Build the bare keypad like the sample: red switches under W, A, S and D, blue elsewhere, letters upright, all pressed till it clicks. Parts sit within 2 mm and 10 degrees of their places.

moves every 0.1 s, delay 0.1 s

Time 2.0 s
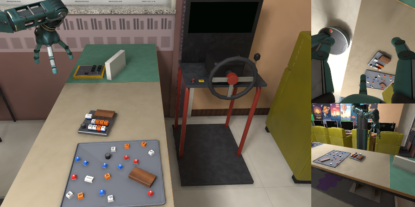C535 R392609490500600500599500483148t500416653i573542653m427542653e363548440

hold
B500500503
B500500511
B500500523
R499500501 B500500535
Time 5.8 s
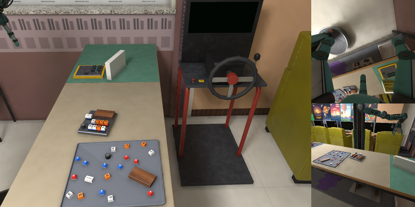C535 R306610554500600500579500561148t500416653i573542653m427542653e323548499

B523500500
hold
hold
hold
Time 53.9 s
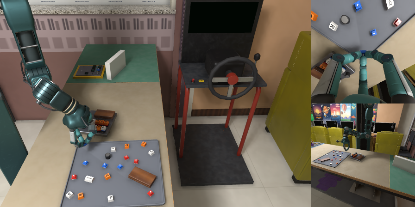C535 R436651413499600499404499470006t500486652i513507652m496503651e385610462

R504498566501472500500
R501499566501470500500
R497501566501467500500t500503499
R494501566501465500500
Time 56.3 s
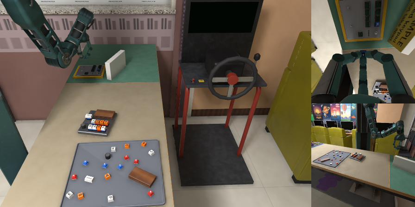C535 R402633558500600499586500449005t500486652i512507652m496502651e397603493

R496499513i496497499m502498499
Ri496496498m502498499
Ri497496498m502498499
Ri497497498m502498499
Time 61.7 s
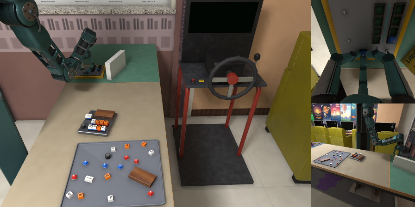C535 R400660563500600499588500452011t500483652i514508651m493504651e397625496

R500493500t500501500
R500490501i501501501m496502501
R500490500i498499500m494504501
R500493500t500499500
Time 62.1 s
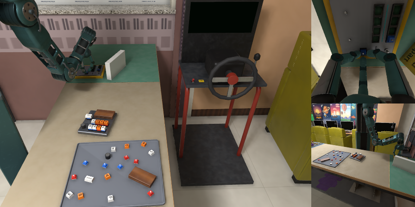C535 R400657563500600499588500452014t500484652i517510652m491505651e397624497

R500496500i498499500
hold
Rm499501500
hold
R500500502t500504500i496498500m504498500
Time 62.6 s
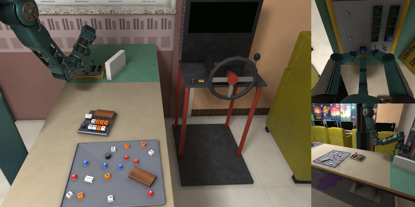C535 R400655563500600499588500452018t500483652i515509652m486508652e397624498

R500500505m503498500
R500501506t500504500i496498500m504498500
Rt500504500i496498500m504498500
R500501501t500504500i496498500m504498500
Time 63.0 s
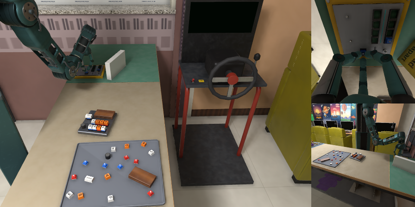C535 R401656565500600499588500452010t500487652i511507652m489506652e397623499

R500501500t500504500i496498500m504498500
R500503500t500504500i496498500m504498500
R500507500t500504500i496498500m504498500
R500509500t500505500i496498500m504498500
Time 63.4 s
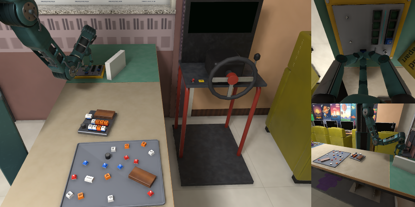C535 R400657565500600499588500452001t500491653i508505653m492504653e397623499

R501508500t500504498i494497497m506497497
R500508499t500505497i491495495m508495495
R500509500
Rt500505497m509495495
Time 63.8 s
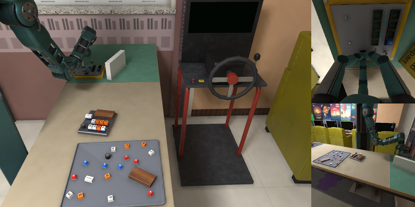C535 R401658565500600500588500452000t500493652i508504653m493504653e397624498

Rt500506497i490494494m510494494
R500504500t500507496i489494493m511494493
R500497500i488493493m512493493
R500492500t500508496i487492492m513493492
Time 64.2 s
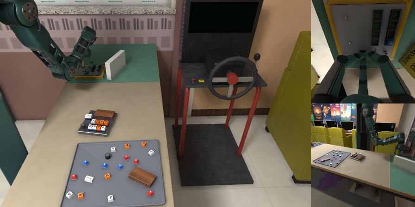C535 R401658565500600500588500452000t500493652i508504653m493504653e397624498

R500488500
R500490499t500507496
Rt500508495i486492491m513492491
Rt500510495i485491490m514492491
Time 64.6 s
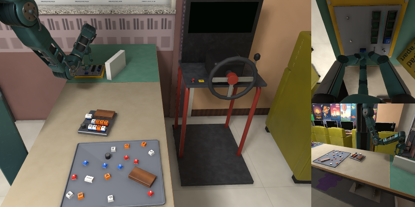C535 R401654565500600500588500452000t500494652i507504653m494503652e397623499

Rt500511494i484491489m515491490
Ri483490489m517490489
R502497494500501500500t500509494i485492490m514492490
R507491484501503500500t500500498i495497495m504497495
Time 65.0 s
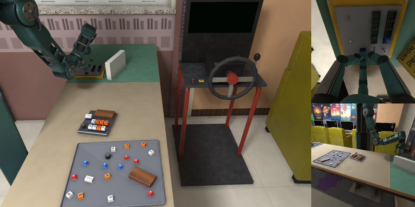C535 R401654565500600499588500452000t500494652i506504653m494504652e397623500

R514488471501507500500t500489500i507504499m493504499
R522489460501512499500t500486501i511507500m488507500
R528493451502516499500
R533497447502520499500
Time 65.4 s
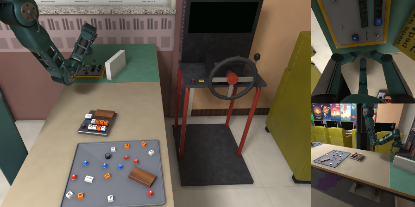C535 R407650552501600501581500441015t500483652i513508652m487508651e398626492

R535499445502523499500m498501501
R535500445500526499500t500501500
R535500444500528499500t500501500
R534500444499530499500
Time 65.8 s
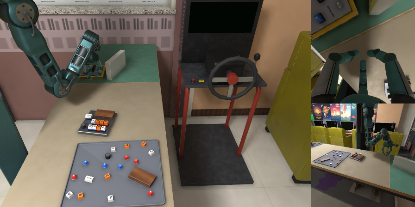C535 R421649530502600504557502418024t500480652i518510652m482510653e396631475

R533500443499532500500i499500500
R532501442498534500500
R531501442498535501500
R530501442498536501500
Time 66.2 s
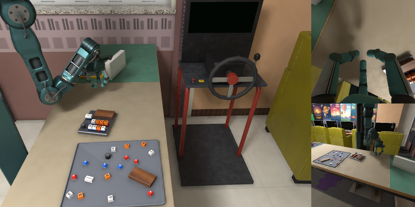C535 R433649506503600502515502401023t500480652i517510652m483510653e389633464

R528500442499537501500
R526500443499538500500
R523500442498538500500
R521501441498538501500
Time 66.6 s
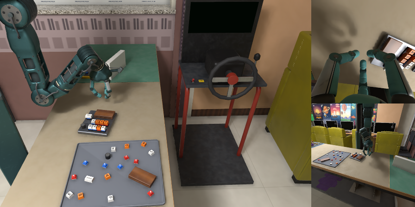C535 R444649483502600501464502407023t500480652i517510652m483510653e385633462

R520501439499538501500
R518500438499537501500
R514500436499537500500
R511500435498536500500
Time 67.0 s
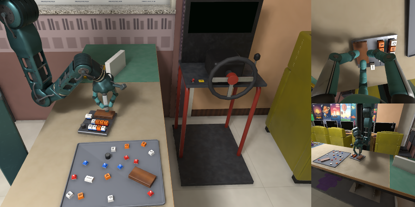C535 R450649458500600501422501437023t500480652i517510652m483510653e387633461

R506500433498535500500
R502500433499534500500
R497500433499533500500
R493500433499532500500
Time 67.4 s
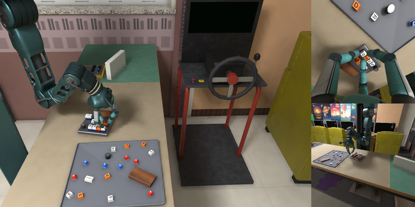C535 R452649432500600501402500481023t500480652i517510652m483510653e391632458

R488502435498529501500
R484504438498527500500
R483506447499523500500
R485508459499518500500
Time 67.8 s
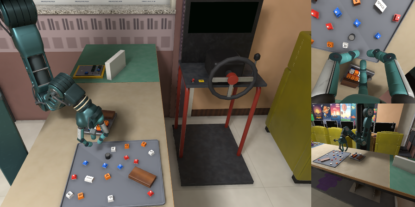C535 R447650409500600501401500517023t500480652i517510652m483510653e394632451

R489510471499512501500
R492513480499508501500
R495513487499505500500
R498510495499502500500
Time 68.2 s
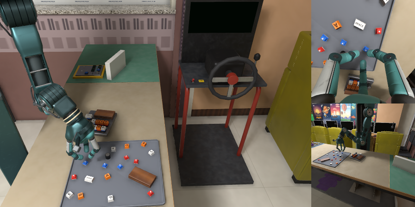C535 R441654395500600501407500537023t500480652i517510652m483510653e394631448

R500506499
R500504500
R500503500
hold
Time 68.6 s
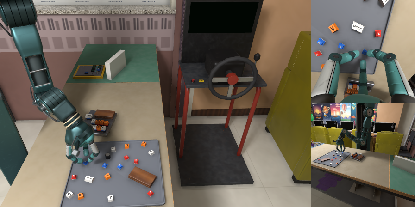C535 R441657395500600500407500537023t500480652i517510652m483510653e393631449

hold
R500500500
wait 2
R504490500
R511481499
R526483496
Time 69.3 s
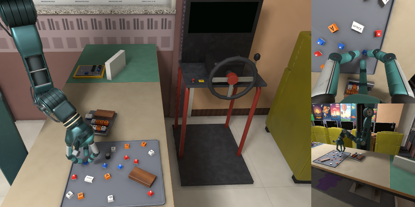C535 R441656395500600500407500537023t500480652i517510652m483510653e394631449

R538493495
R539500495
R531504497
R519509498
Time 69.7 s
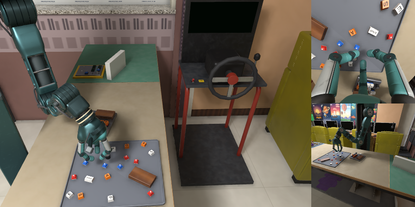C535 R454652393500600500407500537023t500480652i517510652m483510653e402629442

R509513499
R503512499
R501508500
R500505500
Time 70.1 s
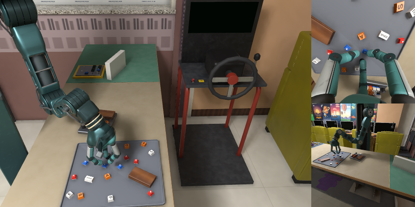C535 R459656392500600500407500537023t500480652i517510652m483510653e404628442

R500503501
R500502500
R500501500
hold
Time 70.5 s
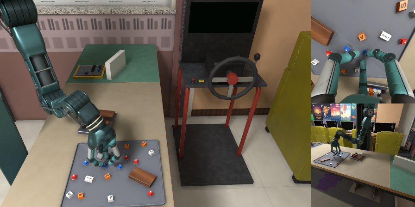C535 R460658392500600500407500537023t500480652i517510652m483510653e403629442

hold
R500506500t500501500i499499499m502499499
R499511500500501500500t500503499i496498498m505497498
R499513500t500501500i499500500m501499500
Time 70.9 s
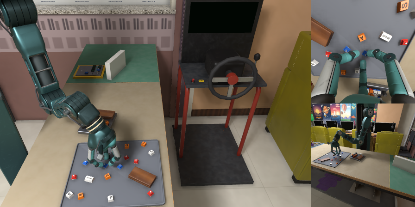C535 R460659392500600500407500537022t500481652i517510652m484510652e403629442

R500509499t500502499i497498499m503498499
R500506500
R500504500t500499500i500500501m501500500
Rt500501500i499499500m502499499
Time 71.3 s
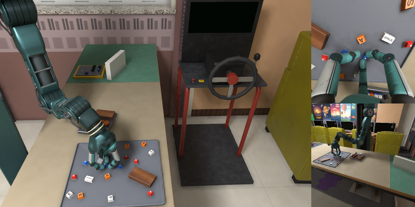C535 R459663392500600500408500538016t500483651i514508651m487508651e402629444

hold
Rt500502500i498499499
hold
Rt500500501i502501501m497502502
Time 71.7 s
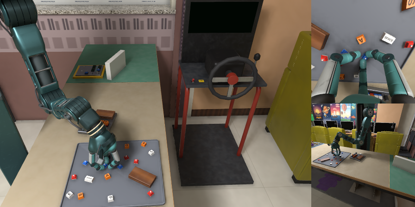C535 R459663392500600500408500538015t500484651i514508651m487507651e402629444

Rt500503501
hold
Rt500504500
Rt500505500
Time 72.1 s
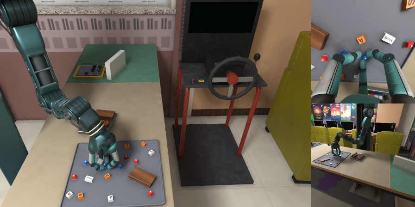C535 R459663392500600500408500538016t500486652i515509652m485509653e402629444

Rt500505500
Rt500505500
Rt500505500
Rt500501499i498499499m503498499
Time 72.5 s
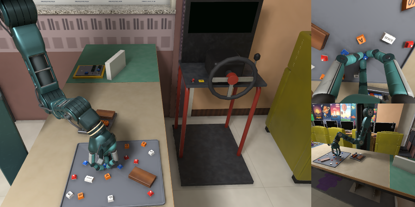C535 R459663392500600500408500538013t500492652i515509652m484509653e402629444

Rt500503498i494496497m507496497
Rt500502500i496498500m505497500
Ri500500501m501499501
Rt500500499i498499499m502499499
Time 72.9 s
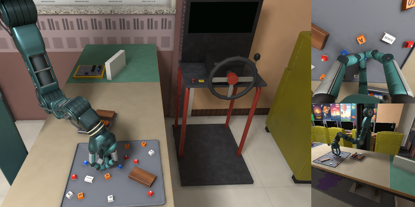C535 R459663392500600500408500538006t500495652i513508652m488507652e402629444

Rt500501498i496498497m504498497
hold
Ri497498498
Ri497498499
hold
Rt500502500
hold
R500498500
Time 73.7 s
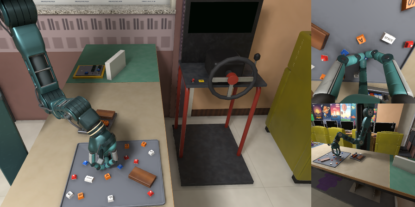C535 R459663392500600500408500538005t500495651i513507651m488507651e402629444

R500495500
R500491500i496498498
R500488502t500501499m504498498
R499482508500499500500
